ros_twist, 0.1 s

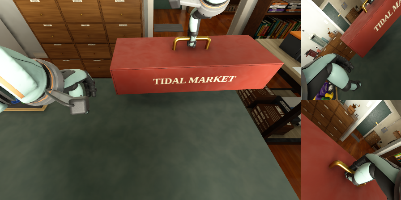R 659 -118 211, -1 0 -100, 99 -12 -1, 0, tips 12 38 102, 18 41 105, 4 37 103. L 480 147 157, 8 -1 -100, -100 1 -8, 35, tips 13 -15 104, 18 -63 106, 4 -63 106. Base. Head 0 28. Camera 267 0 401, 66 0 -75, 0 -100 0

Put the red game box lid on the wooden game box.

right_twist: {linear: {x: 0.000, y: 0.000, z: 0.000}, angular: {x: 0.01, y: 0.00, z: -0.15}}
right_gripper: {position: 0.000}
right_thumb: {thumb_x: 0.000, thumb_y: 0.000, thumb_z: 0.000}
right_index: {index_x: 0.000, index_y: 0.000, index_z: 0.000}
right_middle: {middle_x: 0.000, middle_y: 0.000, middle_z: 0.000}
left_twist: {linear: {x: 0.000, y: 0.000, z: 0.000}, angular: {x: 0.00, y: 0.00, z: 0.00}}
left_gripper: {position: 0.035}
left_thumb: {thumb_x: 0.000, thumb_y: 0.000, thumb_z: 0.000}
left_index: {index_x: 0.000, index_y: 0.000, index_z: 0.000}
left_middle: {middle_x: 0.000, middle_y: 0.000, middle_z: 0.000}
cmd_vel: {linear: {x: 0.000, y: 0.000}, angular: {z: 0.00}}
head: {pan: 0.00, tilt: 0.00}
